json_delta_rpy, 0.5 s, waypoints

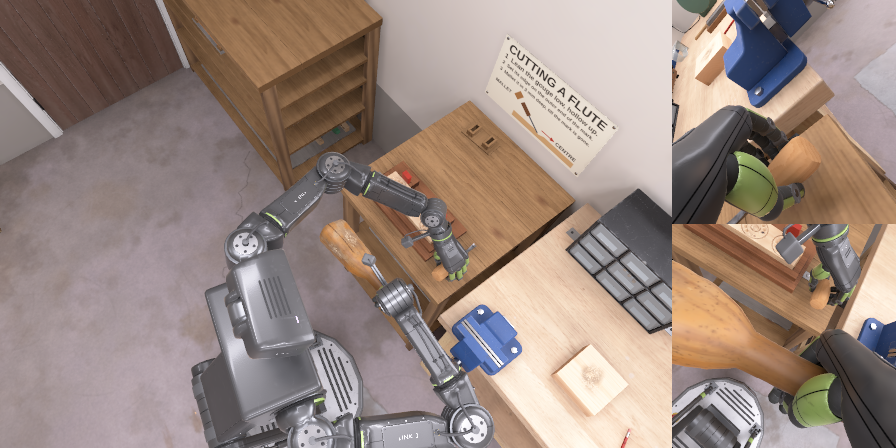R 312 36 1054, -45 10 -89, 87 26 -41, 0, tips 13 52 118, 20 39 121, 5 35 117, -11 44 118, -27 47 108. L 555 81 906, 6 0 -100, -19 98 -1, 32, tips 16 -24 124, 21 -72 125, 4 -69 125, -13 -65 121, -28 -66 109. Base. Camera 107 -254 2278, 14 39 -91, 93 -37 -2

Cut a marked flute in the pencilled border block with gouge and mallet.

{"right": {"position": {"x": 2.1, "y": -0.6, "z": 2.3}, "rotation": {"roll": 1.4, "pitch": 0.5, "yaw": 0.2}, "thumb": {"thumb_x": 3.9, "thumb_y": 25.7, "thumb_z": -15.0}, "index": {"index_x": -3.0, "index_y": -21.0, "index_z": -14.0}, "middle": {"middle_x": -0.6, "middle_y": -0.2, "middle_z": 0.3}, "ring": {"ring_x": -0.4, "ring_y": -0.5, "ring_z": 0.3}, "little": {"little_x": 0.4, "little_y": 0.1, "little_z": 0.0}}, "left": {"position": {"x": -31.9, "y": 32.7, "z": 63.1}, "rotation": {"roll": -1.2, "pitch": 4.6, "yaw": -0.5}, "grip": 0.18, "thumb": {"thumb_x": 2.3, "thumb_y": -40.1, "thumb_z": -17.1}, "index": {"index_x": -1.3, "index_y": 24.9, "index_z": -8.2}, "middle": {"middle_x": 0.3, "middle_y": 13.5, "middle_z": -5.1}, "ring": {"ring_x": 0.6, "ring_y": 5.0, "ring_z": -1.6}, "little": {"little_x": 0.1, "little_y": 0.1, "little_z": 0.0}}}
